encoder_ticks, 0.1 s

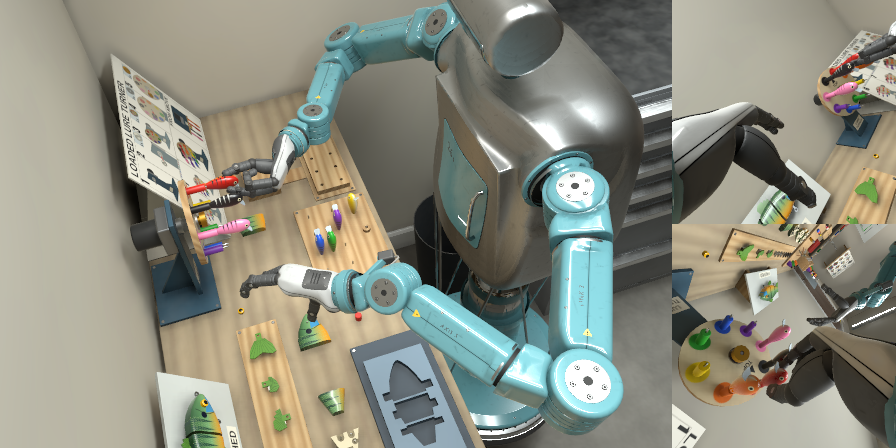R joints 50 51 -61 122 -28 -25 -7, 560 -117 255, 99 0 12, 0 100 0, 16, tips 15 25 124, 15 69 126, 7 43 74. L joints 83 67 -73 124 47 -39 44, 535 186 264, 45 -25 -86, -74 43 -51, 96, tips 15 12 123, 21 -106 124, 4 -106 125. Torso joints 332. Base. Camera 550 783 1182, -13 -61 -78, -95 29 -8
2619,2625,1349,3438,1730,1762,1965,16,15,25,124,15,69,126,7,43,74,2988,2808,1219,3459,2580,1605,2552,96,15,12,123,21,-106,124,4,-106,125,332,0,0,2048

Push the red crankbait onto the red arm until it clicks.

2638,2634,1331,3444,1751,1754,1950,8,15,30,124,16,62,126,7,43,74,2988,2808,1219,3459,2580,1605,2552,96,15,12,123,21,-106,124,4,-106,125,332,0,0,2048
